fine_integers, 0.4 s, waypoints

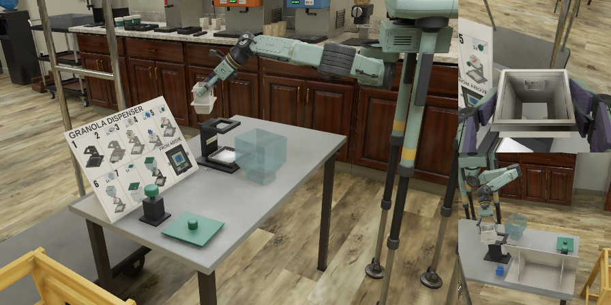R 853 125 267, 73 6 -68, 7 -100 -1, 85. Base. Camera 375 1539 686, 24 -88 -42, -97 -25 -4
85320,12475,26661,-28428,-923,-12398,8482,0,0,0

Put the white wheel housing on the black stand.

77658,17138,25310,-29594,5415,-12904,7550,0,12,0
